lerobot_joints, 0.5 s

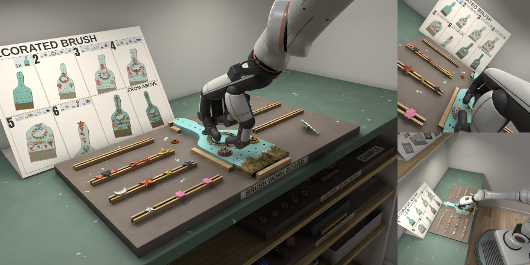R joints 46 -1 125 32 27 -62, 472 -322 860, 3 -2 -100, 92 -39 4, 7, tips 24 46 154, 25 87 157, 9 62 95, -15 60 82, -32 58 75. Torso joints 369. Base. Camera 183 320 1205, 44 -80 -41, -89 -46 -4
{"j1.pos": 46.3, "j2.pos": -1.0, "j3.pos": 125.2, "j4.pos": 31.5, "j5.pos": 27.2, "j6.pos": -61.5, "grip.pos": 5, "thumb_x.pos": 24.2, "thumb_y.pos": 46.5, "thumb_z.pos": 154.3, "index_x.pos": 24.9, "index_y.pos": 87.1, "index_z.pos": 156.8, "middle_x.pos": 9.1, "middle_y.pos": 62.3, "middle_z.pos": 95.2, "ring_x.pos": -14.5, "ring_y.pos": 59.9, "ring_z.pos": 82.2, "little_x.pos": -31.6, "little_y.pos": 58.1, "little_z.pos": 74.8, "t1.pos": 369.5, "forward.pos": 0.0, "left.pos": 0.0, "turn_left.pos": 0.0}

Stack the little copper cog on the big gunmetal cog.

{"j1.pos": 41.3, "j2.pos": 9.5, "j3.pos": 111.5, "j4.pos": 21.8, "j5.pos": 27.8, "j6.pos": -48.3, "grip.pos": 5, "thumb_x.pos": 24.3, "thumb_y.pos": 46.5, "thumb_z.pos": 154.4, "index_x.pos": 24.5, "index_y.pos": 87.4, "index_z.pos": 156.7, "middle_x.pos": 9.1, "middle_y.pos": 60.8, "middle_z.pos": 103.3, "ring_x.pos": -14.5, "ring_y.pos": 57.5, "ring_z.pos": 93.9, "little_x.pos": -30.6, "little_y.pos": 56.0, "little_z.pos": 83.8, "t1.pos": 369.4, "forward.pos": 0.0, "left.pos": 0.0, "turn_left.pos": 0.0}
